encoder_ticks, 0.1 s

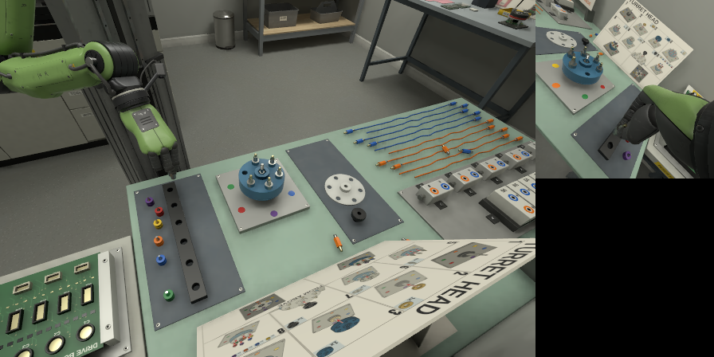R joints -26 24 137 -78 38, 334 -257 946, 0 0 -100, 93 -36 0, 0, tips 15 37 124, 16 57 125, 6 44 68, -10 41 60. Torso joints 830. Base. Camera 701 -514 1365, -30 60 -74, 87 49 5
1757,2326,3603,1160,2481,0,15,37,124,16,57,125,6,44,68,-10,41,60,830,0,0,2048

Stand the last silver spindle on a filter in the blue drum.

1861,2237,3591,1087,2354,0,16,47,120,18,46,121,6,44,66,-10,42,57,830,0,0,2048
